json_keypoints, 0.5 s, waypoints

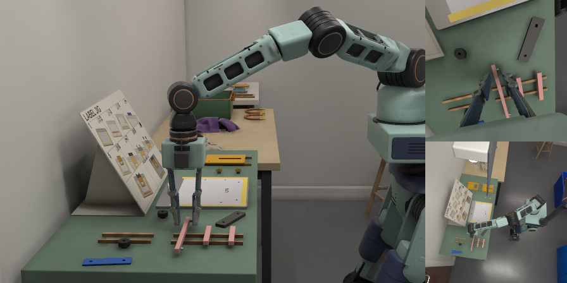R 592 331 37, 0 0 -100, -100 1 0, 30. Base. Camera 424 1607 514, 8 -97 -23, -100 -7 -2
{"arm": {"points": [591.8, 330.4, 156.6, 616.8, 330.7, 36.6, 566.6, 331.0, 36.6]}, "base": [0.0, 0.0, 0.000]}

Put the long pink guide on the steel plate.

{"arm": {"points": [591.7, 330.3, 156.5, 602.3, 330.8, 36.5, 581.2, 330.9, 36.5]}}
